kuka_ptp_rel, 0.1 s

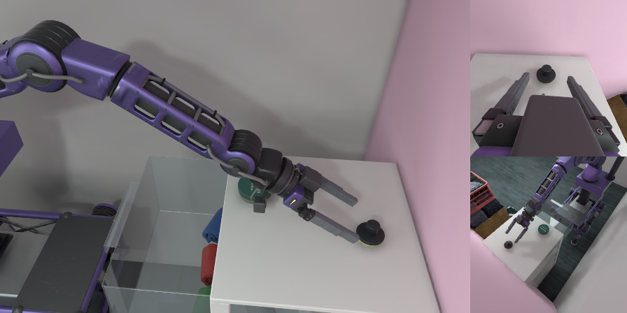R joints 6 61 0 60 1 -2 -1, 877 -87 937, 86 -9 -50, -10 -99 1, 80. Torso joints 89. Camera 700 -619 1539, -6 75 -66, 100 9 1

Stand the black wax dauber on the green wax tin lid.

PTP_REL {A1 -0.03, A2 0.24, A3 -0.03, A4 -0.51, A5 0.02, A6 0.28, A7 0.02}
